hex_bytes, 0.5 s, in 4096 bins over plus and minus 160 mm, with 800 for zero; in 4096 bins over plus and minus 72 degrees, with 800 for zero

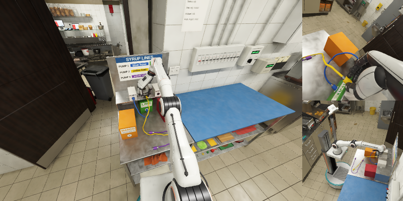R -44 551 731, 10 99 9, -90 13 -42, 11, tips 25 51 176, 34 85 178, 9 82 178, -14 58 88, -30 56 80. Base. Camera 794, 0 64 77, 100 0 0

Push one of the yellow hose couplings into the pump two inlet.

7EA8297FA8EB82F7F4FFF8008008008008008008008008008008008008008008007FF8017FF
